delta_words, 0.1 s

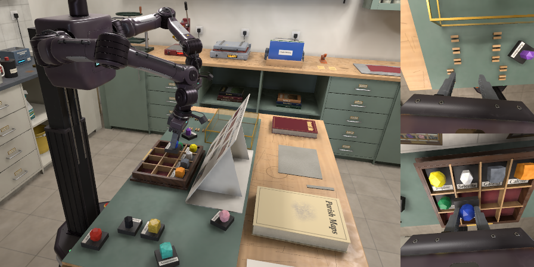R -91 573 1048, -23 97 5, -24 -1 -97, 30. L -24 551 1445, 0 100 0, -39 0 -92, 50. Base. Camera 673, 1 45 89, 100 -2 0

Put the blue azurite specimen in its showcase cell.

R down 2 near 1 tipaway 0 close 30 L right 0 tipaway 0 B500500500
